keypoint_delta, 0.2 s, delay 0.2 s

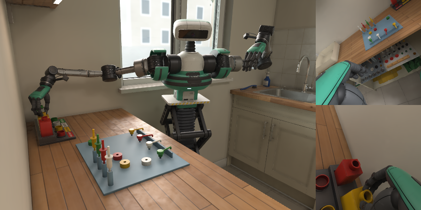R -576 317 1023, 0 100 -2, -26 -2 -96, 18, tips 16 31 124, 23 64 125, 6 64 125, -10 43 56, -22 42 51. L 492 101 1144, 0 100 0, 75 0 66, 96, tips 15 12 123, 21 -106 124, 4 -106 125, -13 -107 122, -28 -104 102. Base. Camera 438, 0 26 97, 100 0 0

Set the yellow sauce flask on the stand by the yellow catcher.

R500501500501501505499500496t500499500i500501500m500501500r500500500l501499501 L500500500 B500500500
